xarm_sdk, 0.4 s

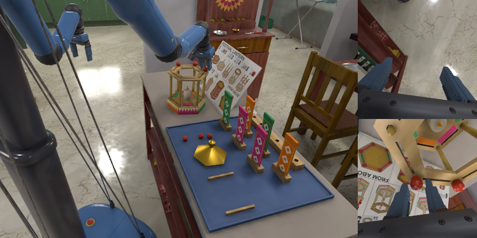R 744 -187 1033, 40 -4 -92, 8 100 0, 32. L 482 418 1044, 0 0 -100, 0 100 0, 94. Base. Camera -376 -631 1535, 72 38 -57, 49 -87 3
right.set_servo_cartesian([743.9, -187.5, 1033.4, -179.8, 23.8, 175.4])
right.set_gripper_position(292)
left.set_servo_cartesian([482.1, 418.0, 1044.2, -180.0, 0.0, -180.0])
left.set_gripper_position(850)
base.move(0.0, 0.0, 0.0)

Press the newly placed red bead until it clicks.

right.set_servo_cartesian([747.1, -188.0, 1050.6, -179.8, 23.8, 175.4])
base.move(-0.1, 0.0, 0.0)
